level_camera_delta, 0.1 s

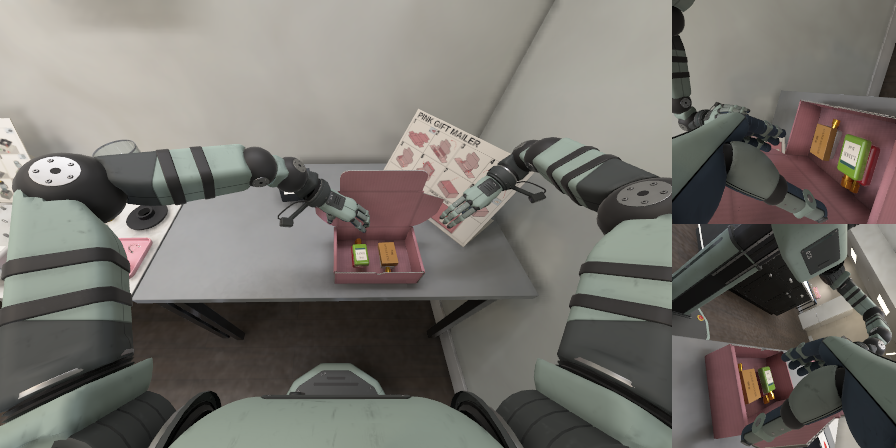R 321 456 373, -31 95 2, -77 -24 -59, 79, tips 12 -6 104, 18 85 105, 3 85 105, -11 85 102. L 27 456 352, 19 95 24, -94 10 33, 80, tips 12 7 104, 17 -85 105, 3 -86 106, -11 -86 103. Base. Head 0 52. Camera 1452, 0 79 61, 100 0 0

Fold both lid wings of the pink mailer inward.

R489500509500500500499t500500500i500500500m500500500r500500500 L453489512493516497500t500500500i500500500m500500500r500500500 B500500500
